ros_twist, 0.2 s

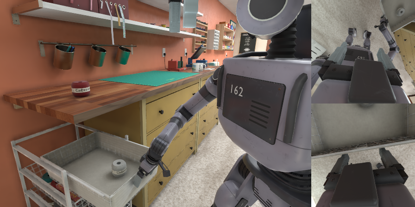R 412 -279 660, 30 -29 -91, -71 -71 0, 94. L 340 -28 1289, 0 0 -100, 0 -100 0, 94. Camera 506 429 1225, -20 -94 -28, -98 21 -1

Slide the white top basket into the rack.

right_twist: {linear: {x: 0.135, y: -0.138, z: 0.003}, angular: {x: -0.12, y: -0.17, z: 0.00}}
right_gripper: {position: 0.094}
left_twist: {linear: {x: 0.000, y: 0.000, z: 0.000}, angular: {x: 0.00, y: 0.00, z: 0.00}}
left_gripper: {position: 0.094}
